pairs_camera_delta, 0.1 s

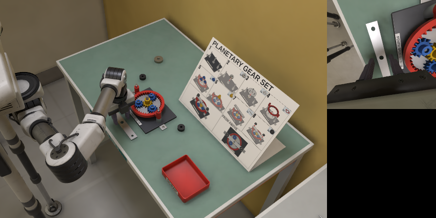R -164 38 1344, 0 65 76, 83 -42 36, 42. Base. Camera 1932, 0 -65 -76

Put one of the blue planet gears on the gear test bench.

position x=+10 y=-29 z=-20 rotation rx=-0.1 ry=+11.1 rz=+12.9 grip=-12
